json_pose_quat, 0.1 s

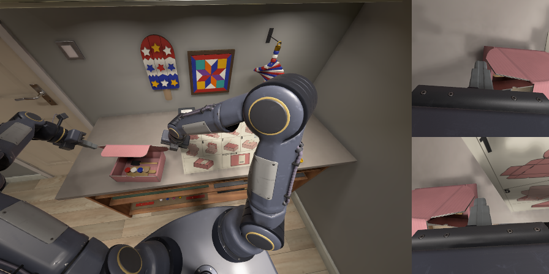R 462 8 166, 35 23 -91, -30 -89 -34, 0. L 582 369 166, 13 -40 -91, -30 -89 35, 0. Base. Head -18 50. Camera 47 -22 700, 61 -20 -77, -31 -95 0
{"right": {"position": [0.462, 0.008, 0.166], "rotation": [0.151, -0.960, 0.179, -0.156], "gripper": 0.000}, "left": {"position": [0.582, 0.369, 0.166], "rotation": [0.192, 0.968, -0.134, 0.095], "gripper": 0.000}, "base": [0.000, 0.000, 0.000], "head": [-0.315, 0.872]}

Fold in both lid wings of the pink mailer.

{"right": {"rotation": [0.150, -0.960, 0.179, -0.155]}, "left": {"position": [0.581, 0.369, 0.164], "rotation": [0.189, 0.968, -0.133, 0.097]}, "head": [-0.314, 0.872]}
